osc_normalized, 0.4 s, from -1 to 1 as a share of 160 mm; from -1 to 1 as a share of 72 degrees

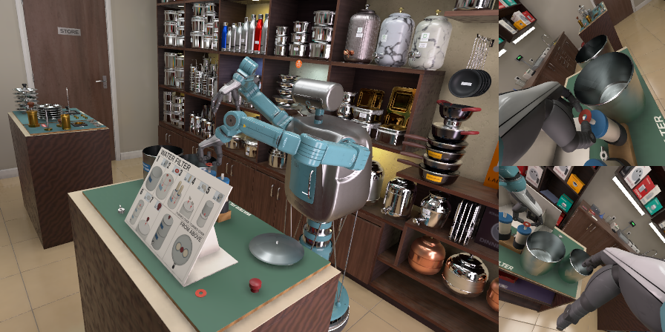R 442 -239 366, 0 0 -100, 100 0 0, 96, tips 15 -12 123, 21 106 124, 4 106 125. L 615 25 201, 0 0 -100, -71 70 0, 13, tips 18 -27 107, 18 -65 108, 6 -45 64. Base. Camera 1017 1136 632, -43 -84 -34, -90 44 7

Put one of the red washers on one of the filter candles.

[0.000, 0.000, 0.000, 0.000, 0.000, 0.000, -1.00, 0.000, 0.000, 0.000, 0.000, 0.000, 0.000, 0.000, 0.000, 0.000, -0.003, 0.004, -0.054, 0.000, 0.000, 0.000, 1.00, 0.000, 0.000, 0.000, 0.000, 0.000, 0.000, 0.000, 0.000, 0.000, 0.000, 0.000, 0.000]
